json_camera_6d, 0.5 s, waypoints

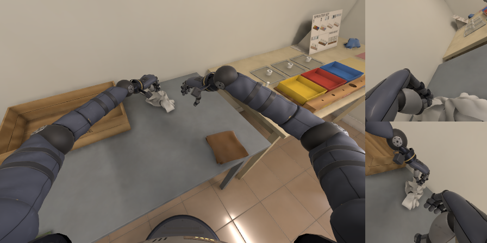R 33 -105 641, -13 51 85, -61 -72 33, 59, tips 15 10 124, 21 84 125, 4 84 125, -13 85 122, -28 87 109. L -139 -181 799, 24 24 94, -44 89 -12, 0, tips 13 -40 124, 22 -49 125, 4 -50 125, -13 -51 122, -28 -53 109. Base. Head 0 50. Camera 600, 0 -64 -77
{"right": {"position": [0.033, -0.105, 0.641], "rotation": [-0.779, 0.480, -0.403, -0.614, -0.716, 0.333], "gripper": 0.059, "thumb": [0.015, 0.010, 0.124], "index": [0.021, 0.084, 0.125], "middle": [0.004, 0.084, 0.125], "ring": [-0.013, 0.085, 0.122], "little": [-0.028, 0.087, 0.109]}, "left": {"position": [-0.139, -0.181, 0.799], "rotation": [0.867, 0.383, -0.319, -0.437, 0.892, -0.116], "gripper": 0.000, "thumb": [0.013, -0.040, 0.124], "index": [0.022, -0.049, 0.125], "middle": [0.004, -0.050, 0.125], "ring": [-0.013, -0.051, 0.122], "little": [-0.028, -0.053, 0.109]}, "base": [0.000, 0.000, 0.000], "head": [0.001, 0.873]}

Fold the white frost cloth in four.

{"right": {"position": [0.033, -0.071, 0.682], "rotation": [-0.779, 0.480, -0.403, -0.613, -0.716, 0.333], "gripper": 0.059, "thumb": [0.015, 0.010, 0.124], "index": [0.021, 0.084, 0.125], "middle": [0.004, 0.084, 0.125], "ring": [-0.013, 0.085, 0.122], "little": [-0.028, 0.086, 0.109]}, "left": {"position": [-0.139, -0.181, 0.800], "rotation": [0.867, 0.383, -0.320, -0.437, 0.892, -0.115], "gripper": 0.000, "thumb": [0.014, -0.043, 0.124], "index": [0.022, -0.052, 0.125], "middle": [0.004, -0.050, 0.125], "ring": [-0.013, -0.051, 0.122], "little": [-0.028, -0.053, 0.109]}, "base": [0.000, 0.000, 0.000], "head": [0.001, 0.873]}
